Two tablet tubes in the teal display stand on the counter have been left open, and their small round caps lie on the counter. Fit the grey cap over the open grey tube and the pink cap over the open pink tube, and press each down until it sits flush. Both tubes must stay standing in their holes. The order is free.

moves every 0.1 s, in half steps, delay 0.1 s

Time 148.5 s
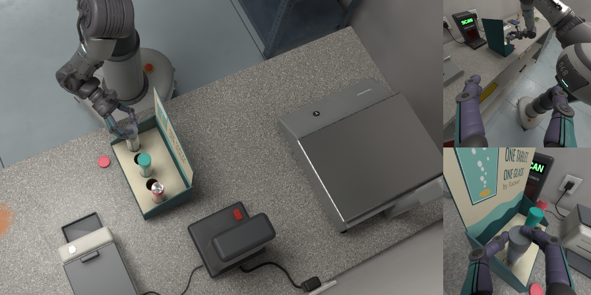C570 R476771353574535442448474418018t500486596i508509595m492521597e467706385 L525716471457553427414499550083t500550596i508451597m492451597e509696546

R500504500509500495500t500507497m500487497
Rt500509496i500498499m500485496
Rt500508497m500487497
Rt500506498i500500501m500488497
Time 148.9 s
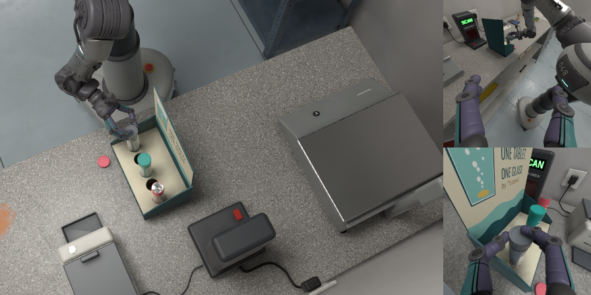C570 R476772353575536444448480417017t500487595i508509595m492521597e466706384 L525716471457553427414498550083t500550596i508451597m492451597e509696546

hold
Ri500501500
R498504500
R498508500
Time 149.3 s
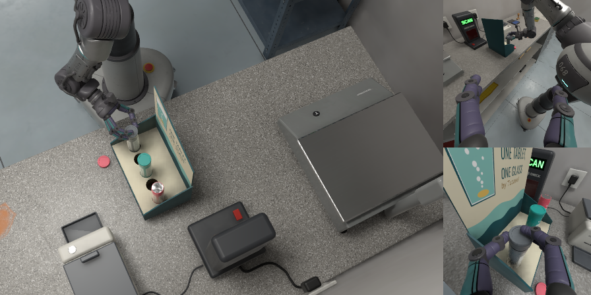C570 R476772353575536444448480417017t500486595i508509595m492521597e466706384 L525716471457553427414499550083t500550596i508451597m492451597e509696546

R500508500
R500508502i500499500
R500510500t500508497i500498500m500486497
R500512500t500510496i500497500m500484496
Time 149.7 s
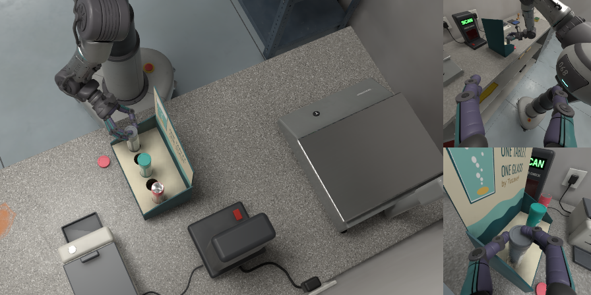C570 R476773354575535444448479417017t500487595i508510595m492522597e466707383 L525716471457553427414499550083t500550596i508451597m492451597e509696546

Rt500511496i500495499m500482495
Rt500512495i500493498m500481495
R498510498t500513494i500492497m500480494
hold
Ri500492498
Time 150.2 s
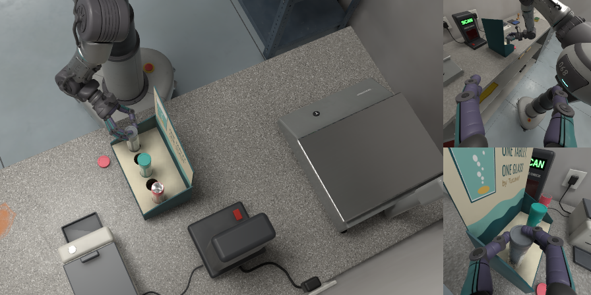C570 R476773354575535444448479417017t500488595i508510595m492522597e466708383 L525716471457553427414499550083t500550596i508451597m492451597e509696546

hold
R500500498500500500500t500510496i500494499m500485497
R500498498502500500500t500503499i500498500m500495500
R500498498t500499500i500501500m500501500
R498494502502500502500i500502500
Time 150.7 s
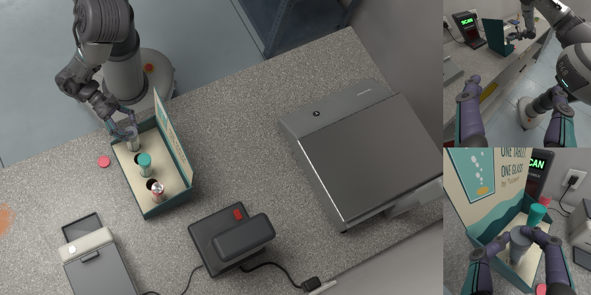C570 R476773353575535444448480417018t500487595i508509595m492523598e466707384 L525716471457553427414499550083t500550596i508451597m492451597e509696546

R500492502t500499500i500503500
R500496500t500499500m500501500
Rt500497500i500504500m500503500
Rt500491500i500509501m500507499
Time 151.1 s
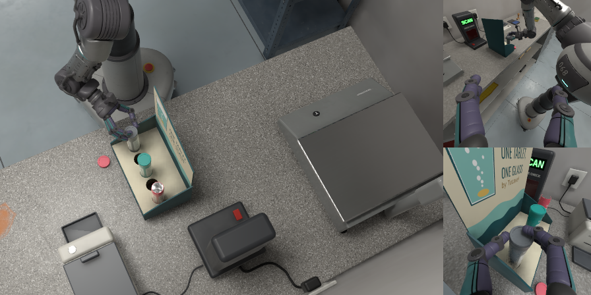C570 R476772353575536444448479417021t500485595i508512595m492524598e466706384 L525716471457553427414499550083t500550596i508451597m492451597e509696546

Rt500488500i500512501m500508499
Rt500491500i500510501m500504499
Ri500507501m500500499
R500498500m500497500
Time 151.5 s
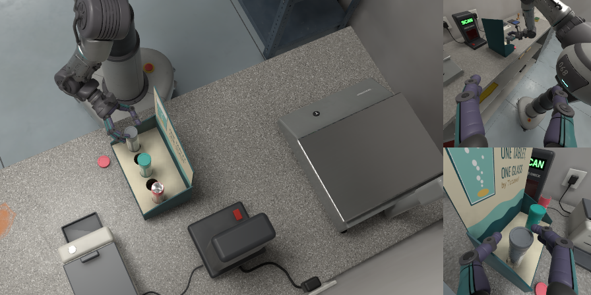C570 R476772353575536444448479417041t500474595i508523596m492531597e466706384 L525716471457553427414499550083t500550596i508451597m492451597e509696546

R496488501m500497500
R491478503502496502500m500497500
R477484502503490505500t500500501
R459500501505486507500
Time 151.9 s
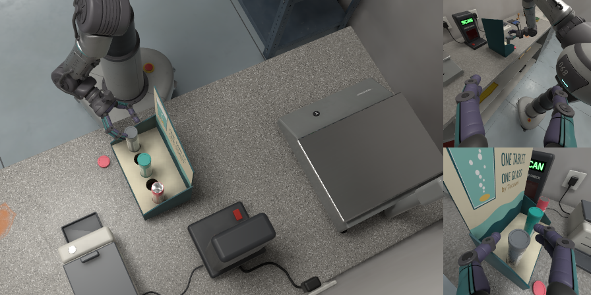C570 R475769354575538446450479416041t500474595i508525597m492527597e466704385 L525716471457553427414499550083t500550596i508451597m492451597e509696546

R448522495505480509500m500499500
R443542492506474511500
R443554490508472514500
R443560488508474514500
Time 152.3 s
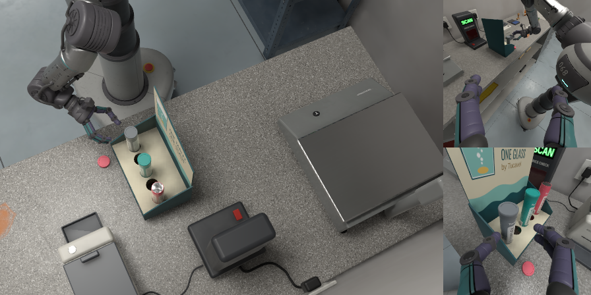C570 R463776353580546461467480408041t500474596i508525597m492526597e461710380 L525716471457553427414499550083t500550596i508451597m492451597e509696546

R447564478508476512500
R453566469506478509500
R473562471505482509500
R494556477503486509500
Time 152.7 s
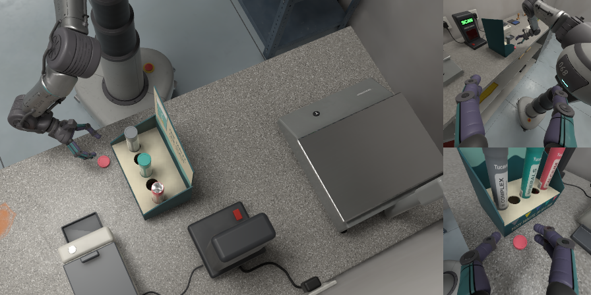C570 R452790348581554479485483402041t500474596i508525597m492526597e451723373 L525716471457553427414499550083t500550596i508451597m492451597e509696546

R507544485501490506500
R511532494502494502500
R509518497
hold
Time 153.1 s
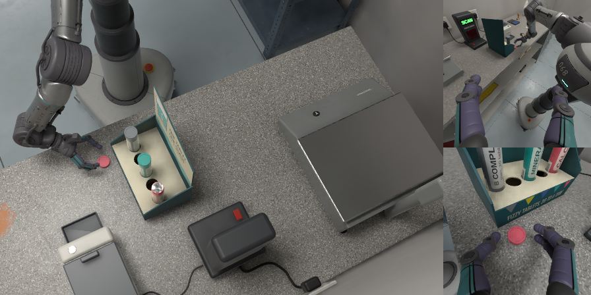C570 R454800345581557485493484401041t500474596i508525597m492526597e445731372 L525716471457553427414499550083t500550596i508451597m492451597e509696546

hold
R508510499
R514522498500498502500
R513524498
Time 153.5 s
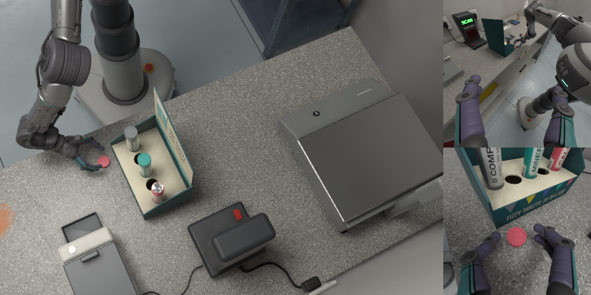C570 R455802345580558485493484401041t500474596i508525597m492526597e445732372 L525716471457553427414499550083t500550596i508451597m492451597e509696546

R508520499t500502500i500498500m500498500
R506514499t500505500i500495500m500495500
R502510498t500508500i500491500m500492500
Rt500505500i500495500m500489500
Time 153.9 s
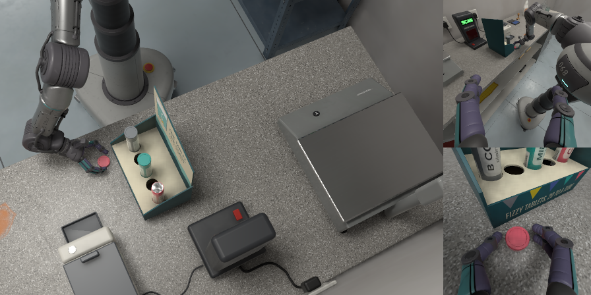C570 R457806344580558486494484401032t500478596i508521597m492522597e444734372 L525716471457553427414499550083t500550596i508451597m492451597e509696546

Rt500506500i500495500m500495500
Rt500505500i500495500m500495500
Rt500507498i500496499m500497499
Rt500511496i500493498m500491497
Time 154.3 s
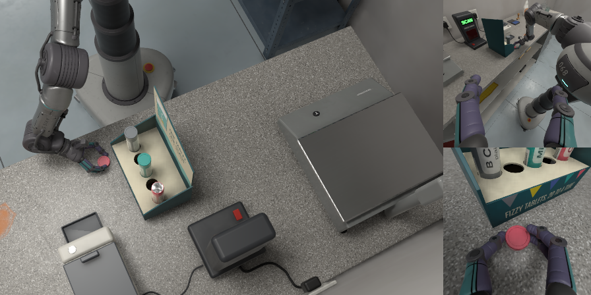C570 R457806344580558486494484401024t500482597i508516597m492519597e444735372 L525716471457553427414499550083t500550596i508451597m492451597e509696546

Rt500515494i500491497m500487496
R500498500t500513495m500485495
R500488500500502500500t500514495i500493498m500482495
R502474498m500481494
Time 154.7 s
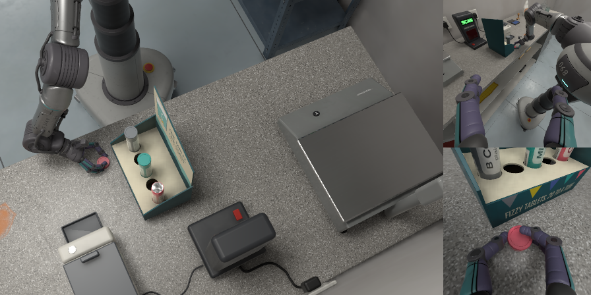C570 R457805344580558485493484401017t500485595i508507594m492520597e445734372 L525716471457553427414499550083t500550596i508451597m492451597e509696546

R506456489500502500500
R510440475500506500500t500514495i500498499m500479493
R516430464498516500500
R522428455496526499500
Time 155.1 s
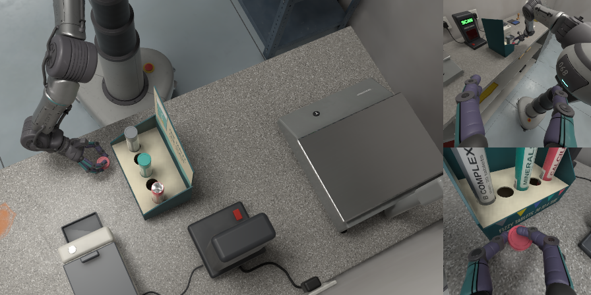C570 R459793339579558480487484402015t500486596i508504593m492520597e451725373 L525716471457553427414499550083t500550596i508451597m492451597e509696546

R525426450496528499500t500511495i500501500m500484495
R526426446498526500500t500510496i500502501m500485496
R530428444498526500500t500509497i500503501
R537432450496526499500i500502501m500482495
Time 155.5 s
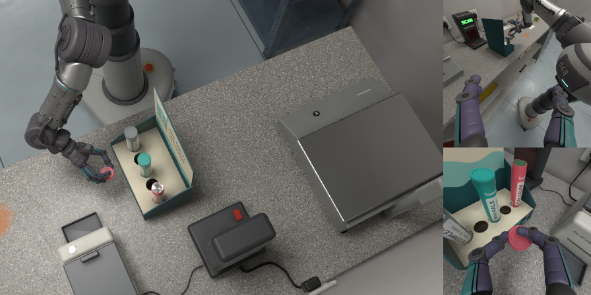C570 R465776327573557463467482407016t500486596i508506593m492520597e458715377 L525716471457553427414499550083t500550596i508451597m492451597e509696546

R555444467496528499500t500510496i500500501m500481494
R570460486496528499500t500512496i500498500m500481494
R570482504496522499500
R562500517498516500500t500511496i500499500m500485496
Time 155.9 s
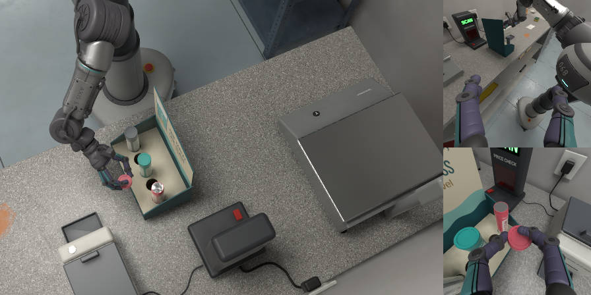C570 R477767323565556449451480415016t500485596i508506594m492520597e465709383 L525716471457553427414499550083t500550596i508451597m492451597e509696546

R545506520500512500500t500509497i500502500m500486496
R532506516500508502500t500507498i500503501m500488497
R517504509498504502500t500505498i500504501m500489497
hold
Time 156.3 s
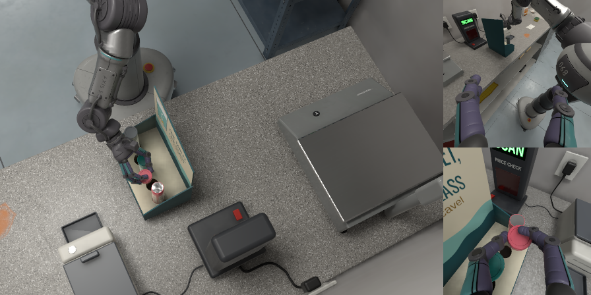C570 R486768326560556443444479420017t500485596i508507594m492520597e473707389 L525716471457553427414499550083t500550596i508451597m492451597e509696546

Rt500506498m500487497
R500498500t500511496i500498499m500484495
R502498498t500516494i500494498m500481494
R514498490497500504500
R525500482494500509500m500481493
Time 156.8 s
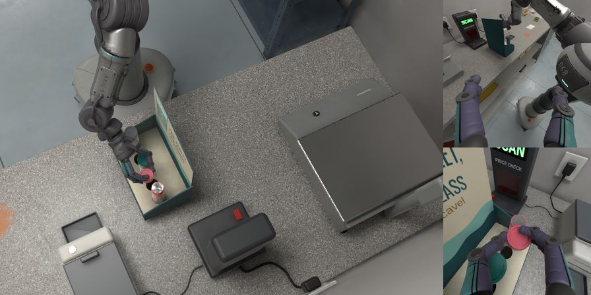C570 R487768326560555442444478420016t500485596i508506594m492519597e474707389 L525716471457553427414499550083t500550596i508451597m492451597e509696546

R528500479494500511500t500512495i500499500m500484495e521518508
R524502480494500511500t500509497i500503501m500486496
R517504487t500506498i500505502m500488497
R507504493t500505499i500506502m500489497
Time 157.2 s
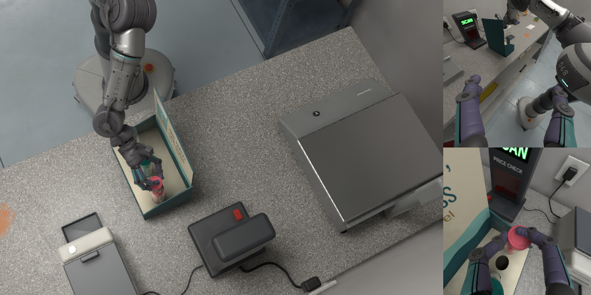C570 R492769322556557440446470421015t500485596i508504593m492520597e477710390 L525716471457553427414499551083t500550596i508451597m492451597e509696546

R500504498
R500504500t500506498m500487496
Rt500508497i500500499m500487496
Rt500509497i500498499m500486496
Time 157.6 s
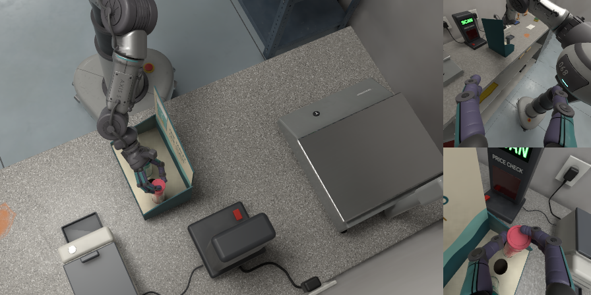C570 R493770321556557440446470421019t500484597i508509595m492519597e477711390 L525716471457553427414499550083t500550596i508451597m492451597e509696546

R498500500t500513496i500496499m500484496
Rt500516494i500494498m500482494
Rm500481494
R500500502t500512495i500499499m500484495
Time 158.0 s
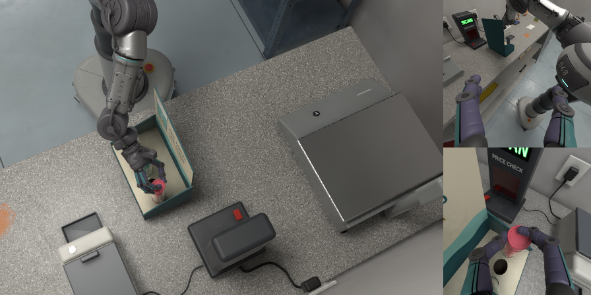C570 R493770321556557440446470421015t500485596i508504593m492519597e477711390 L525716471457553427414499550083t500550596i508451597m492451597e509696546

R498502502t500508497i500503501m500487496
R496502499t500505498i500505502m500488497
Rt500504499i500505503m500489498
R498500498t500506498i500503501m500487496
